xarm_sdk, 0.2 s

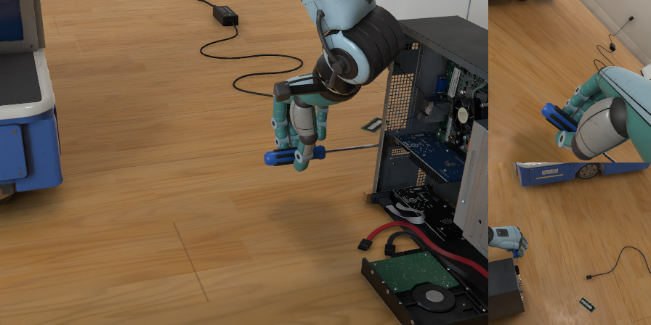R 440 613 96, -10 5 -99, -99 -7 10, 19, tips 18 38 148, 25 75 149, 4 74 149, -15 71 145, -33 71 130. Camera 1283 236 573, -83 29 -47, 32 95 3
arm.set_servo_cartesian([440.5, 613.5, 96.3, 174.5, 3.4, -86.1])
arm.set_gripper_position(139)
arm.move_thumb(18.4, 37.9, 147.9)
arm.move_index(25.2, 74.9, 149.4)
arm.move_middle(4.3, 73.7, 149.5)
arm.move_ring(-15.1, 70.8, 144.6)
arm.move_little(-32.6, 71.2, 129.9)

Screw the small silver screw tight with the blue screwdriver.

arm.set_servo_cartesian([442.3, 615.4, 96.5, 165.3, 4.4, -86.8])
arm.set_gripper_position(26)
arm.move_thumb(16.5, 51.0, 144.0)
arm.move_index(24.7, 67.9, 147.4)
arm.move_middle(4.7, 67.9, 147.7)
arm.move_ring(-14.9, 68.9, 144.3)
arm.move_little(-32.5, 71.2, 129.9)
